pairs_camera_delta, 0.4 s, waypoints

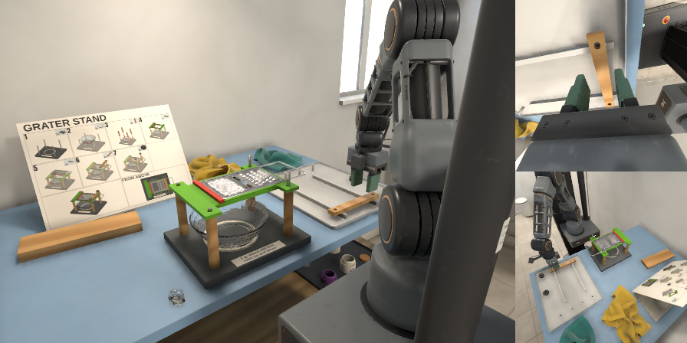R 301 35 947, 2 93 37, 57 29 -77, 42. Base. Camera 1305, -2 -93 -36

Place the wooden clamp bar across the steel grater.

position x=+1 y=+40 z=+14 rotation rx=+0.5 ry=+0.1 rz=+0.1 | base forward=+0 left=+0 turn_left=+0.0
